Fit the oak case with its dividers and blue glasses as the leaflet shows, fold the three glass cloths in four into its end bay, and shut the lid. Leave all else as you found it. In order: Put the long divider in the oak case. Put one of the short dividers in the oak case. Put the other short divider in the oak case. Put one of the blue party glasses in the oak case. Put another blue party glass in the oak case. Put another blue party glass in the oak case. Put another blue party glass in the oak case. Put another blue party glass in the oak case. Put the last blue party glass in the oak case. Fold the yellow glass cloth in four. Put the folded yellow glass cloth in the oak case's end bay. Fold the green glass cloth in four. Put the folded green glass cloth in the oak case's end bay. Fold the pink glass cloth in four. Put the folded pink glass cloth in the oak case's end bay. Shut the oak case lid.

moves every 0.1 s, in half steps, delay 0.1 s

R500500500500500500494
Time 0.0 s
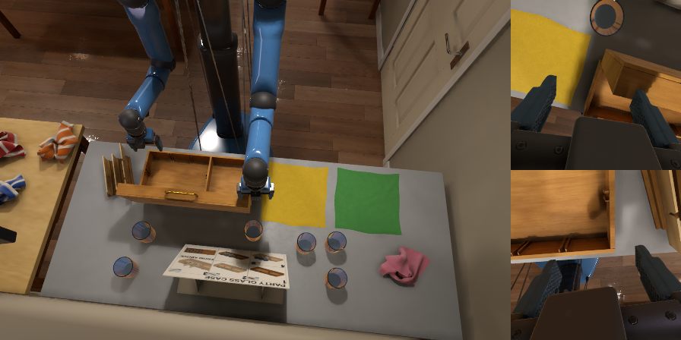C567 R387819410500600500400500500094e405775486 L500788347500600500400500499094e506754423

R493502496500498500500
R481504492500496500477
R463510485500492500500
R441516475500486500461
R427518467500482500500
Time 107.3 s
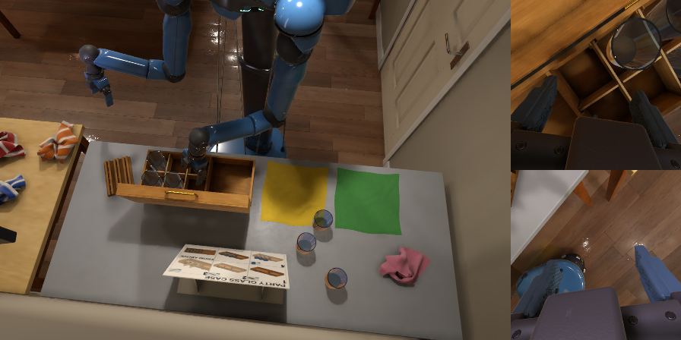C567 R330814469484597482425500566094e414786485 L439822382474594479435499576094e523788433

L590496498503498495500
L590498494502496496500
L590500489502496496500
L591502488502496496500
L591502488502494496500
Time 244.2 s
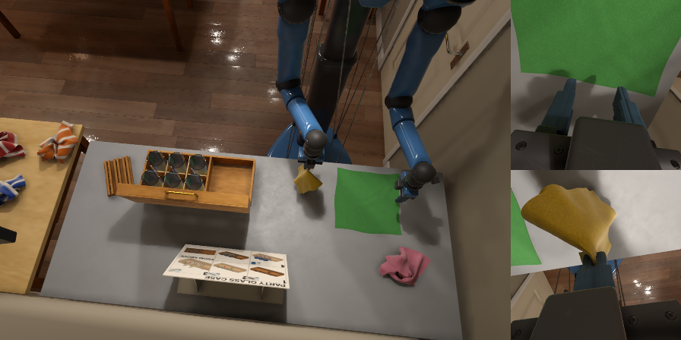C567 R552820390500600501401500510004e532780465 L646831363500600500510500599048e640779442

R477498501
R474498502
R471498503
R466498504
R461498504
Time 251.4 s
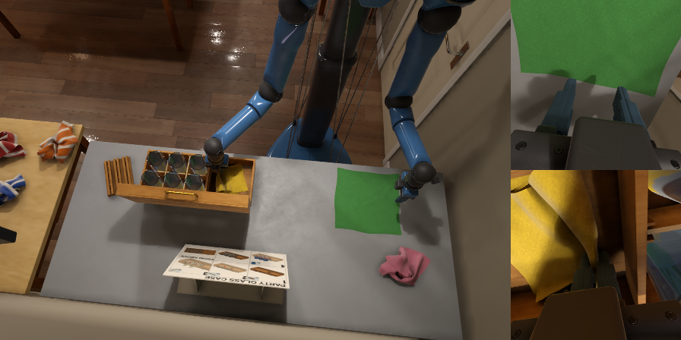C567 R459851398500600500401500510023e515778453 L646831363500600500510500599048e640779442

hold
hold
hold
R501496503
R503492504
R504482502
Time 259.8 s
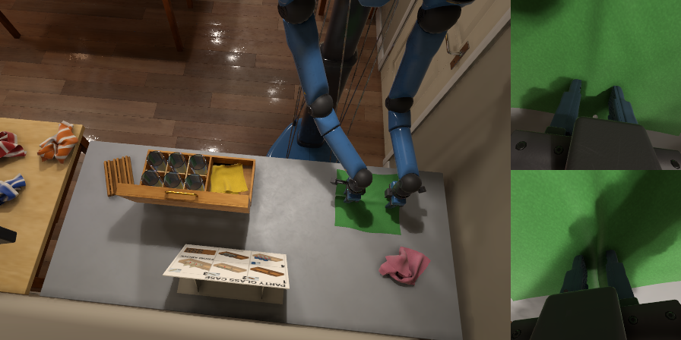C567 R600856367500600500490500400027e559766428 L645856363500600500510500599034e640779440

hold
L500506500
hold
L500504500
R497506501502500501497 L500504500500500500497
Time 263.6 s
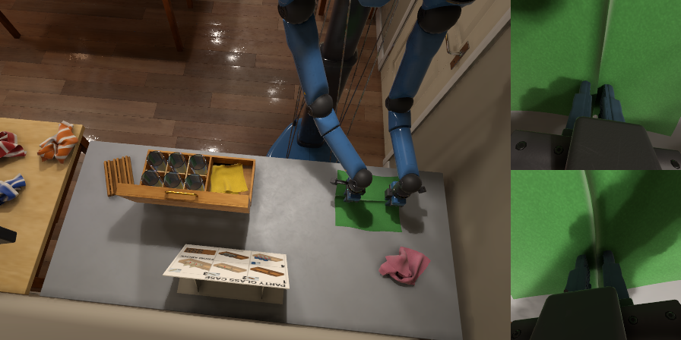C567 R600856367500600500491500400017e559766428 L645856362500600500510500599015e640778440

R496506503500500500496 L500506500500500500497
hold
R497508501502500501497 L502504501
hold
hold
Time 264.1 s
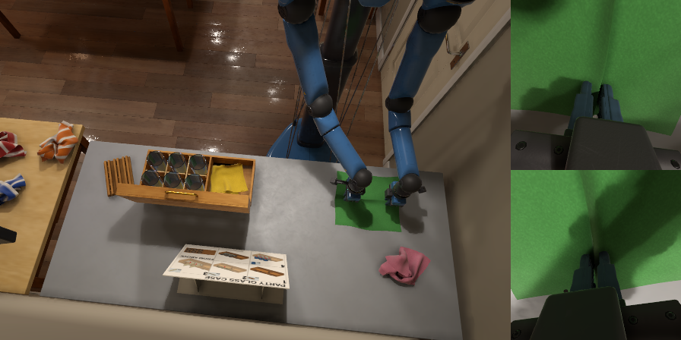C567 R600856367500600500491500400010e559766428 L645856362500600500510500599012e640779440

L500506500
hold
hold
R498506504500502500503 L500504500
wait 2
R499508502
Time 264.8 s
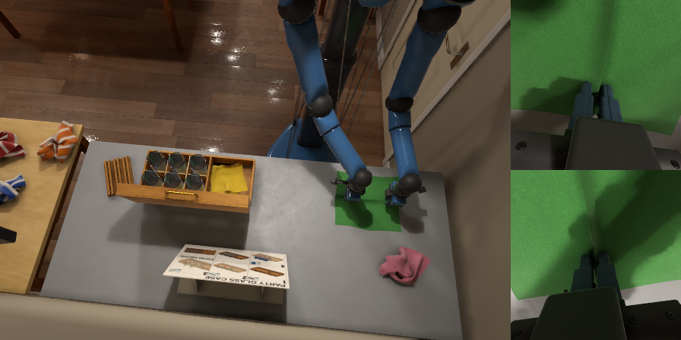C567 R600856367501600499490500401010e559766428 L645856362500600500510500599012e640779440

L500506500
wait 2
L500504500
hold
R498506504
L500506500
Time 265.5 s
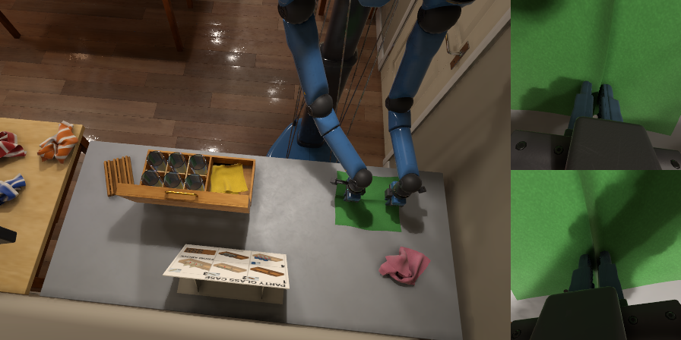C567 R600856367501600499490500401013e559766428 L645856362500600500510500599012e640779440

R496506503502500501497
R497508501
R499508502 L500504500
hold
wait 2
R498506504 L500506500
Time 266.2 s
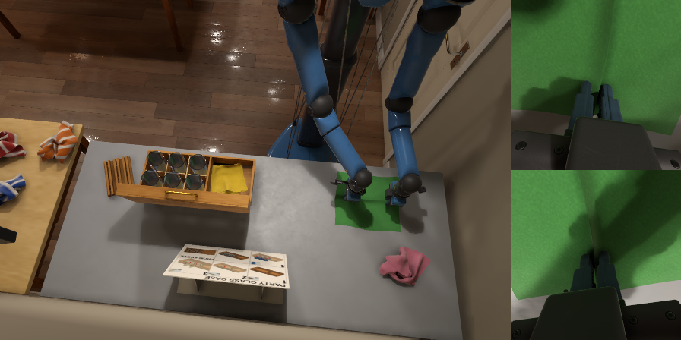C567 R600856367500600500490500401010e559766428 L645856362500600500510500599012e640779440

R498506504500500500503
hold
L500504500
R499508502
hold
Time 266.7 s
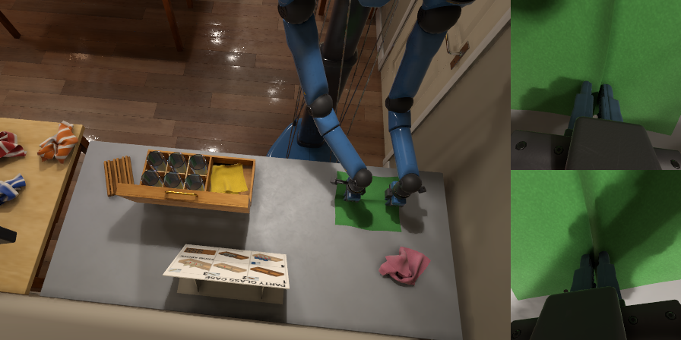C567 R600856367500600499490499401013e559766428 L645856362500600500510500599012e640779440

hold
hold
R498506504 L500506500
hold
R498508504502500501497
L500504500
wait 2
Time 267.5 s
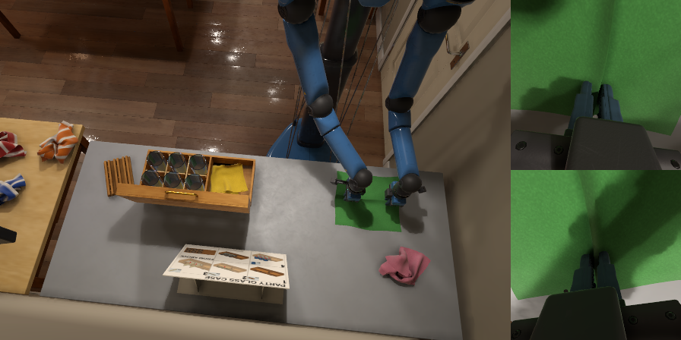C567 R600856367500600500490500401010e559766428 L645856362500600500510500599012e640779440

R497506501
L500506500
hold
R498508504500500500503
L500504500
hold
R497506501
hold
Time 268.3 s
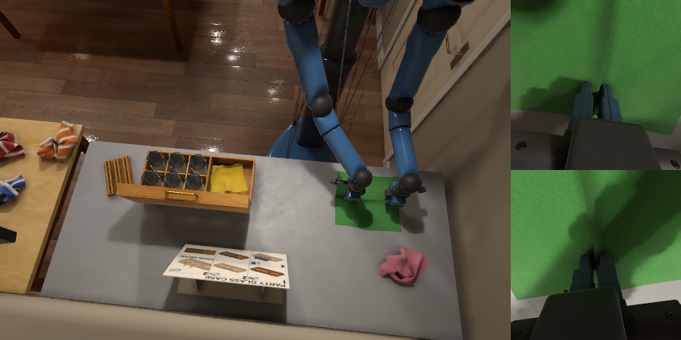C567 R600856367500600499490500401012e559766428 L645856362500600500510500599012e640779440

L500506500
hold
L500504500
R498508504502500501497 L500504500501500498497
L500504500501500498497
R496506503500498500497 L502506501500500500500
L502506501500500500497
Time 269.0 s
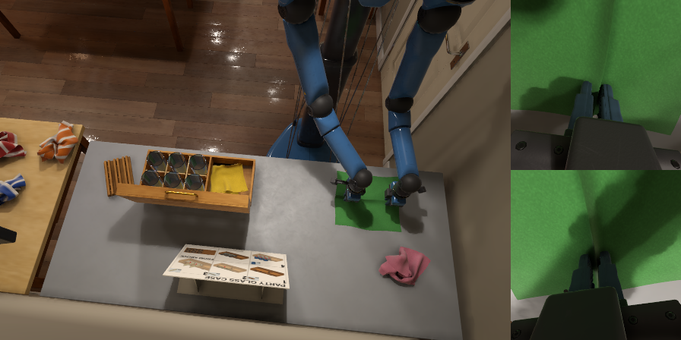C567 R600856367500600500490500401009e559766428 L645856362501600500510500599009e640779440

R498506504502500501497 L502504501500500500497
hold
R499508502500500500504
R498508504500500500500 L502506501
R496508503500500500495 L502506501500500500495
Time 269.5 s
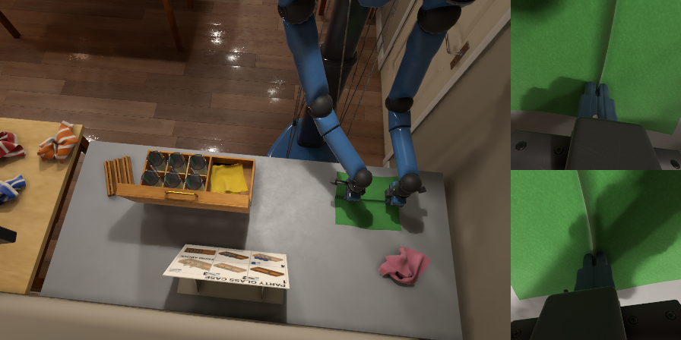C567 R600856367501600499490499400003e559766428 L645856362500600500510500599003e640779440

R496506503502500501500
hold
R499508502
L502506501501500498500
hold
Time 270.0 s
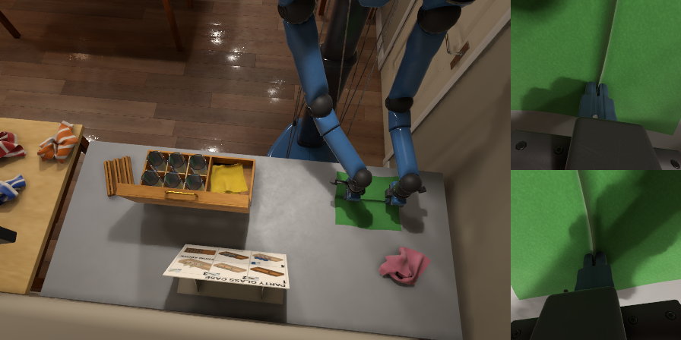C567 R600856367500600500490500400002e559766428 L645856362500600500510500599002e640779440

R498506504
hold
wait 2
L502504501
R499502502 L502502501
R498498504 L502496501
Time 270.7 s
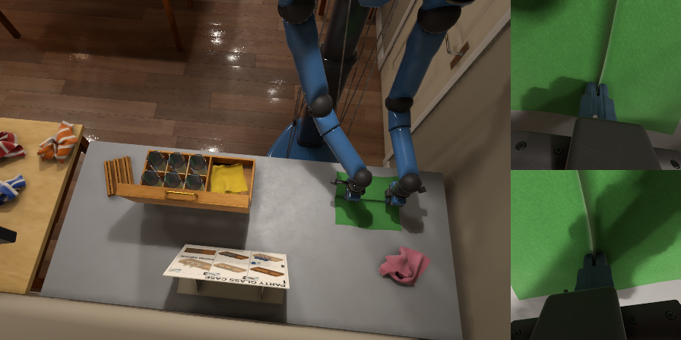C567 R600856367500600500490500400002e559766428 L645856362500600500510500599002e640779440

R496492503 L499492502
R497486501 L499486502
R497480501 L499480502
R497476501 L499476502
R496474498499502502500 L497474501
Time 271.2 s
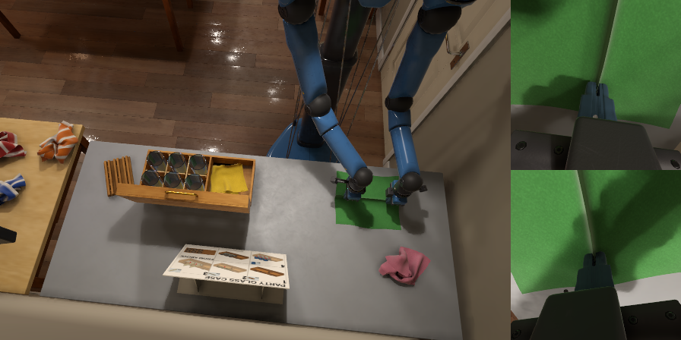C567 R600852368500600500490500400002e557768430 L645852362500600500510500599002e640779441

R495472497 L496470500499500502500
R494468499497500501500 L495468497497500501500
R492464498 L495464497
R489462499497500501500 L492462498497500501500
R490462497497500501500 L490462497496500500500
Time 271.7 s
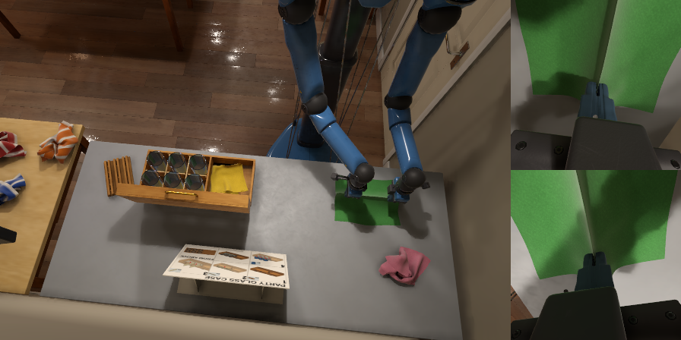C567 R598843367500600498490498401002e555770434 L643843362500600498510502599002e639779443

R488464496497500501500 L488464496
R485466494497500501500 L487466495497500501500
R484468491497500501500 L486468492497500501500
R481470490496500503500 L482470491497500501500
R476472489 L479472489496500500500
